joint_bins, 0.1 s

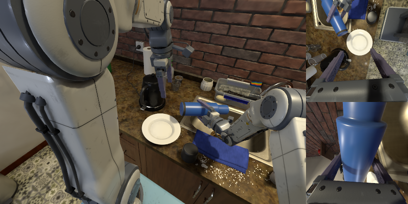R joints -18 56 105 144 62 107, 835 122 111, 64 74 -21, -21 -9 -97, 73. L joints 12 -3 106 7 67 88, 631 229 329, 19 -8 -98, -96 -20 -17, 80. Torso joints 770. Camera 232 45 621, 65 40 -65, 53 -85 0

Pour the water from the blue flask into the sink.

128 130 126 129 132 140 202 117 133 133 126 121 114 255 128
